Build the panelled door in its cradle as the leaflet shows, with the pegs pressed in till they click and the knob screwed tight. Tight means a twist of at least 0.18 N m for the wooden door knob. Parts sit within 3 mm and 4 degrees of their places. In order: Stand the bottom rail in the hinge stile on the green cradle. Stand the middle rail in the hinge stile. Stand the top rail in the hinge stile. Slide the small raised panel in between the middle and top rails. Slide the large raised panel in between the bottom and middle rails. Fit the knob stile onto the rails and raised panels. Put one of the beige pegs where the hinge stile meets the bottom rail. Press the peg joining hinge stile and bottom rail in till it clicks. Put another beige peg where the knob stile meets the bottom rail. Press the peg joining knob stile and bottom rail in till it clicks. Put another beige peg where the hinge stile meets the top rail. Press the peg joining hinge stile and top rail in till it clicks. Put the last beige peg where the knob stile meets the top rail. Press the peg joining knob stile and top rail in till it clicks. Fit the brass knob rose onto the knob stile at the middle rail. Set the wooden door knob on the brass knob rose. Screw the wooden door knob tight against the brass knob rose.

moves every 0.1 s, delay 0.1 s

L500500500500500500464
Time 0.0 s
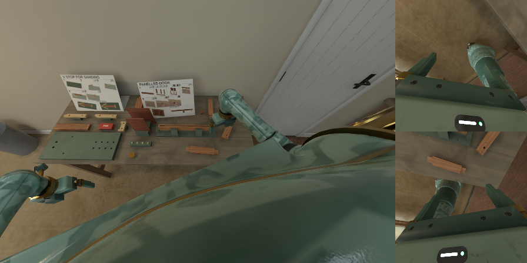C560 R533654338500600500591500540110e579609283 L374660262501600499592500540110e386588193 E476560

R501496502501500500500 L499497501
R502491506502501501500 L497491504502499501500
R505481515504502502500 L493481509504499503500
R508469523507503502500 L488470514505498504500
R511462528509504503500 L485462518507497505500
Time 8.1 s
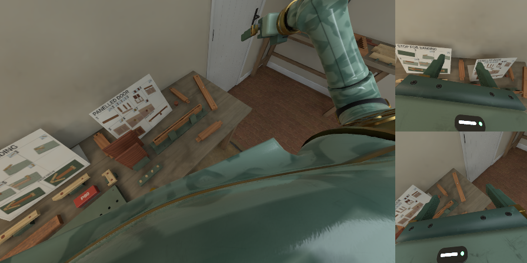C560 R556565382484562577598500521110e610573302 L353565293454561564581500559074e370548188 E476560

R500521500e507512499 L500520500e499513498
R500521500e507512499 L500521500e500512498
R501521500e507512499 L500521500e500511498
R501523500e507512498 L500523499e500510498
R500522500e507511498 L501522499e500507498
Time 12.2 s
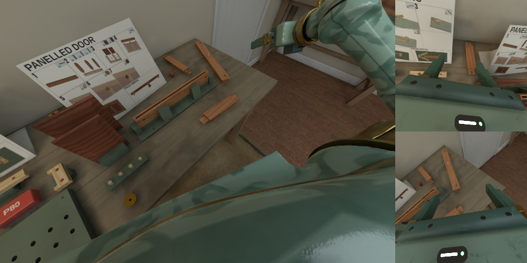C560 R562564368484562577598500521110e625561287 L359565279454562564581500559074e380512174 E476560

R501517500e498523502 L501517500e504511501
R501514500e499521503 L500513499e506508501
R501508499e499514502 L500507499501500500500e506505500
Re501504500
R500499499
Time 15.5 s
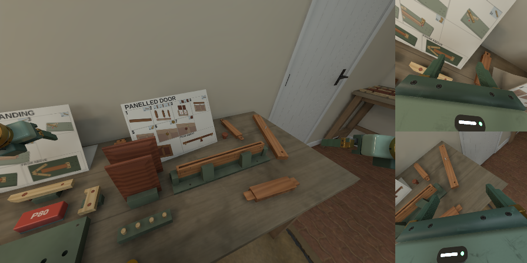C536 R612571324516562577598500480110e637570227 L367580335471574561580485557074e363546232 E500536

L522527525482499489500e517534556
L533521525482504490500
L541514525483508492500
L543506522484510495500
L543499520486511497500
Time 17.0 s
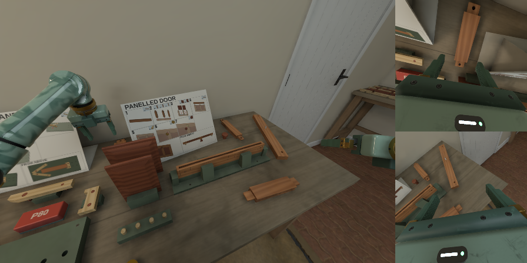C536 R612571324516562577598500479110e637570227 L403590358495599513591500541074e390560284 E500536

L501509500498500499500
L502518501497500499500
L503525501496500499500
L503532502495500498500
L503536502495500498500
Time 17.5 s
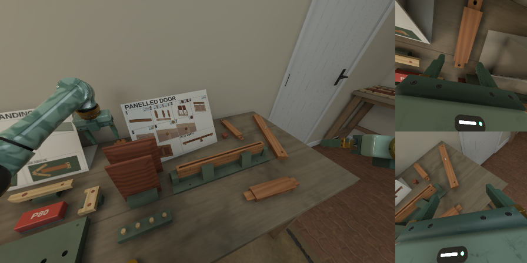C536 R612571324516562577598500479110e636570227 L404597358496600509591500541074e392563285 E500536

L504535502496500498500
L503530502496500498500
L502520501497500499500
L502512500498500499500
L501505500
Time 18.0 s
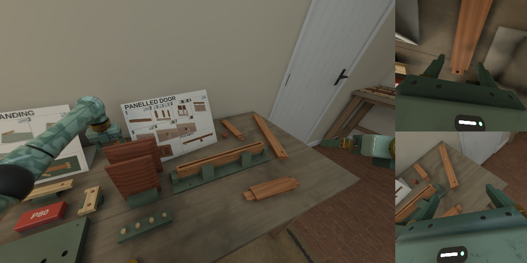C536 R612571324516562577598500479110e637570226 L406613359500600500591500541074e398568288 E500536

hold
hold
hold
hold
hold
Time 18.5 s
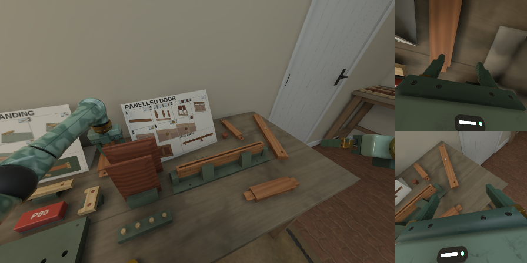C536 R612571324516562577598500479110e636570227 L406615360500600500591500541074e399569288 E500536

hold
L497500499
L494500498
L490499497
L487499496
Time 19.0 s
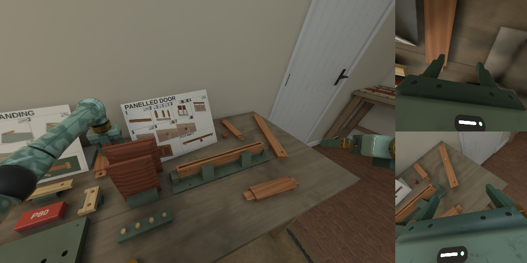C536 R612571324516562577598500479110e636570227 L405615359500600500591500541074e398569288 E500536

L483499494500501501500
L481500494
L481499495
L483499496
L489499497
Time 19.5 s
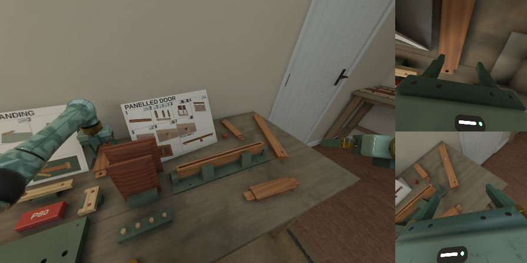C536 R612571324516562577598500479110e637570227 L395615357500600500592500540074e394568285 E500536

L493500497
hold
hold
L500499500
hold
hold
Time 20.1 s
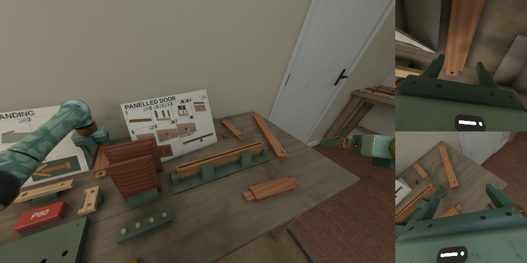C536 R612571324516562577598500479110e636570226 L392615356500600500592501540074e393568284 E500536

hold
L496501498500501500500
L493505497500502500500
L492514497
L494522498
L497526499
L499523500
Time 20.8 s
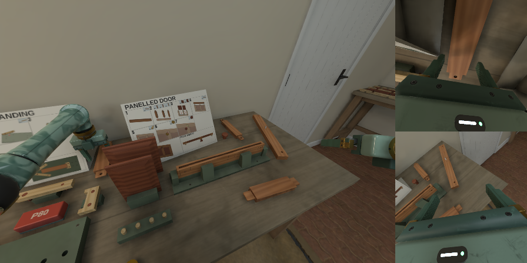C536 R612571324516562577598500479110e637570227 L389622355500600499592500539074e393571283 E500536

L500517499
L500510499
L499506499
L500502500500500500474
L500501500
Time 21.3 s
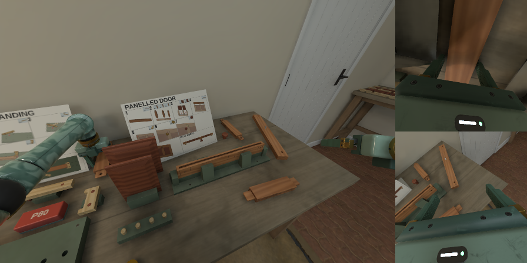C536 R612571324516562577598500479110e636570227 L389629355500600499592501539074e394574283 E500536

hold
hold
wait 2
L500497500
L500492500
L500481500501501500500
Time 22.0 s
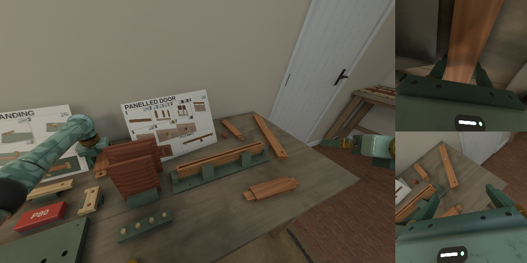C536 R612571324516562577598500479110e637570226 L389628355500600499592501539060e394573283 E500536

L500470499
L501458499502502499500
L502450500503503498500
L503443501504504498500
L505439501505505498500
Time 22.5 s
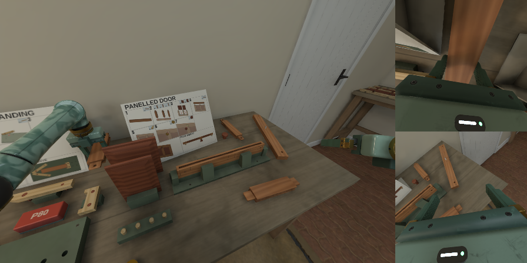C536 R612571324516562577598500479110e637570226 L390612355501600502593498536060e390568282 E500536

L507436500506505498500
L509436500506505498500
L512437500506506498500
L516439501507507498500
L519443500508507498500
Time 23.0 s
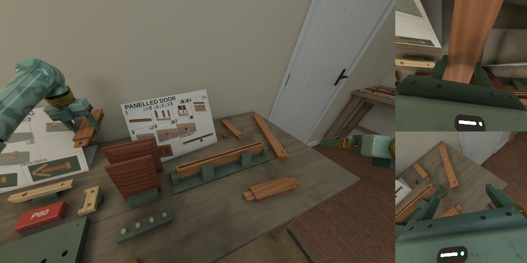C536 R612571324516562577598500479110e637570226 L395576356506599513597491525060e387551283 E500536

L524445500509508498500
L530449500510509498500
L537454500511510498500
L543463500512510499500
L549471500513511499500
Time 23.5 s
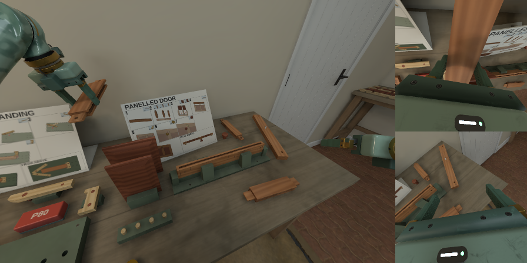C536 R612571324516562577598500479110e637570227 L408552356511596527599486509060e388542284 E500536

L554482500514511499500
L556491500515512500500
L557500499515511500500
L559507499515511500500e516526513
L558511499515511501500e520531514
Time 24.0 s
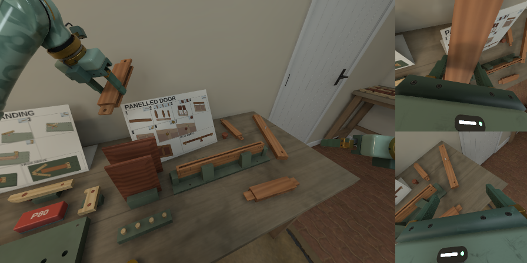C536 R612571324516562577598500479110e637570226 L436544356519586548598487485060e393545288 E500536

L554513500515510502500
L551513499515509502500
L544511499514508502500
L532508499511507502500
L521505499507505501500
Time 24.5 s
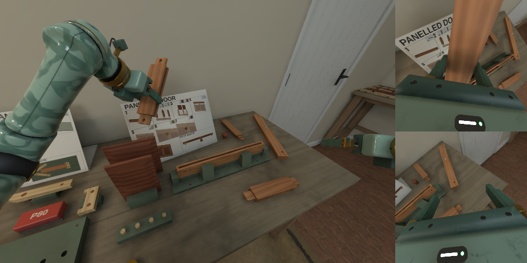C536 R612571324516562577598500479110e637569227 L466550356527570566593498464060e405561294 E500536

L510501499
L502499499501500500500
L499499499501500500500
hold
hold
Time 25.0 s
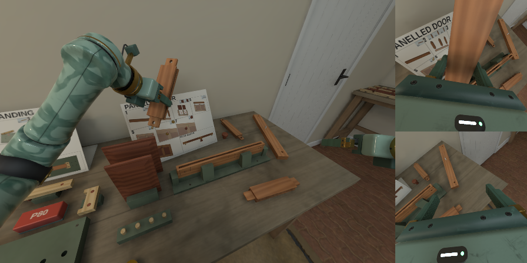C536 R612571324516562577598500479110e637570226 L470551356528567569592500462060e406562294 E500536

hold
hold
hold
L500498499
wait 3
B500499501
B500495505
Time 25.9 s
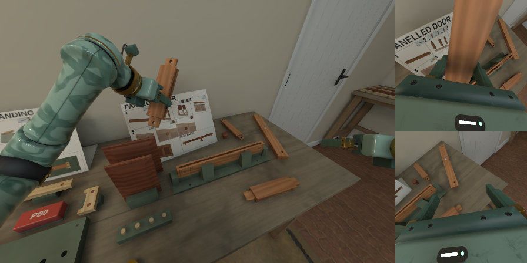C536 R612571324516562577598500479110e637570226 L470551356528567569592500462060e406562294 E500536

B500489510
B500482515
B501477520
B501471525
B501466530
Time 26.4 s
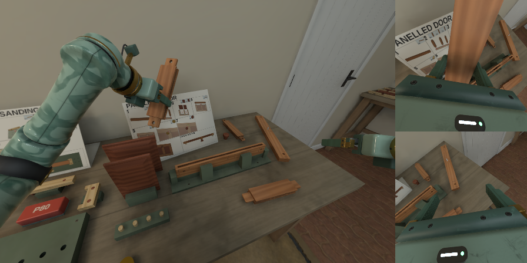C536 R612571324516562577598500479110e637570227 L470551356528567569592500462060e406562294 E500536

B501461535
B502457538
B502453541
L500499500 B502450544
B502446547
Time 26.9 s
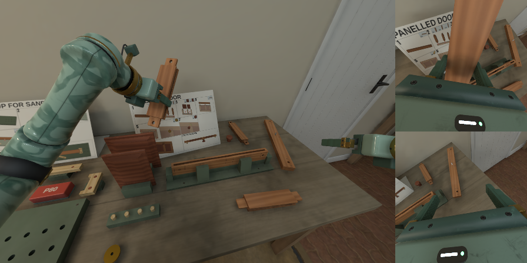C536 R612571324516562577598500479110e639569229 L470551356528567569592500462060e407562292 E500536

B503444549
B503442551
B503442552
B503441553
B503441552
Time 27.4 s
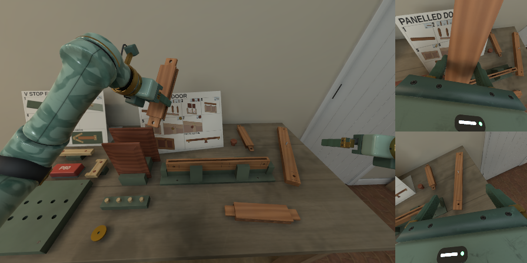C536 R612571324516562577598500479110e639569229 L470551356528567569592500462060e407562292 E500536

B503441551
B503442551
B503445549
B503448546
B502451543
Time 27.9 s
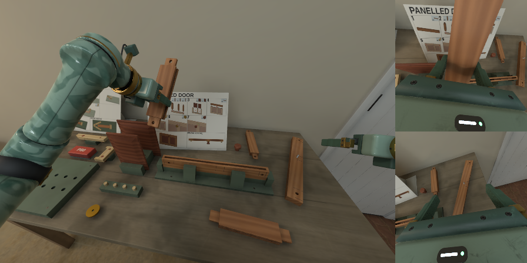C536 R612571324516562577598500479110e636569227 L470551356528567569592500462060e405562294 E500536

B502453541
B502457538
B501462534
B501467529
B501473524
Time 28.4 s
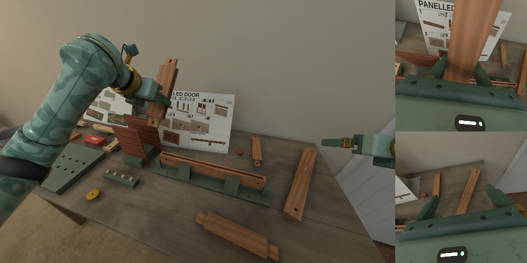C536 R612571324516562577598500479110e636569226 L470551356528567569592500462060e405562294 E500536

B501478520
B500483515
B500489509
hold
hold
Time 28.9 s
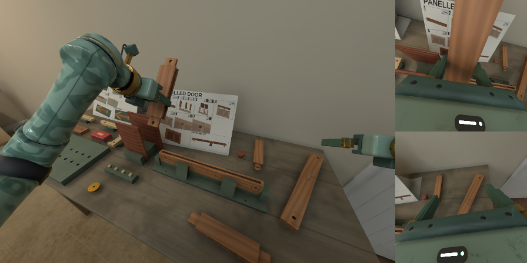C536 R612571324516562577598500479110e636569226 L470551356528567569592500462060e405562294 E500536

hold
L499504500
L500510501
L500522505
L501533508
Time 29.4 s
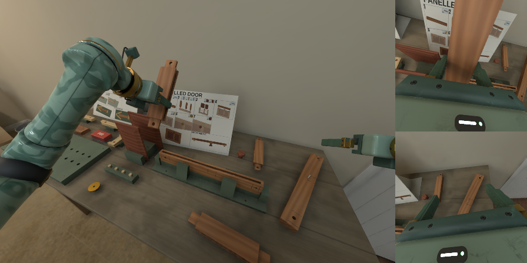C536 R612571324516562577598500479110e636570227 L470553356528567569592500462060e405564294 E500536

L503546512
L505553514
L505550513
L505542510
L504529506
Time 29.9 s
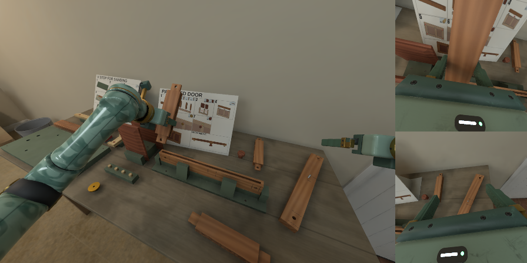C536 R612571324516562577598500479110e637569226 L472579363528567569592500462060e408582287 E500536

L502518503
L501508501
L500502500
hold
hold
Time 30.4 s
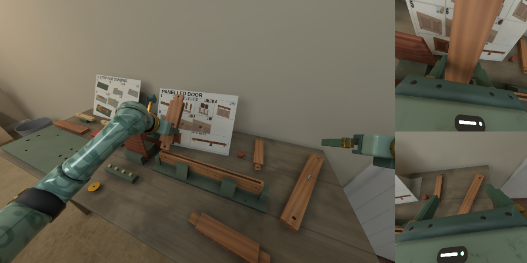C536 R612571324516562577598500479110e637569226 L473587365528567569592500462060e408585286 E500536

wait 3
L499498498504499498500
L498498495508499496500
L497497492513500494500
L496496490517501493500
L496496489519500493500
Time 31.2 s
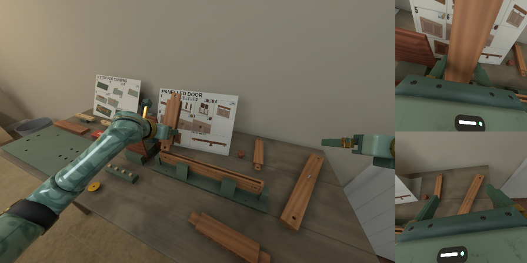C536 R612571324516562577598500480110e636570226 L472586363532555577593499462060e405589282 E500536

L496496488519500493500
L497496488518500493500
L496496488518500493500
L496496488518500492500
L495496488519500492500
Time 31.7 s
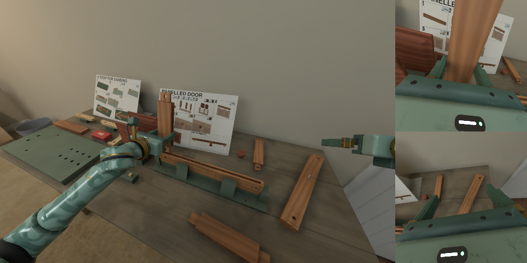C536 R612571324516562577598500480110e637570226 L470584357537522590593500462060e399600266 E500536

L496497489516500494500
L498498492511500496500
L499498496506500498500
L499499499502500499500
hold
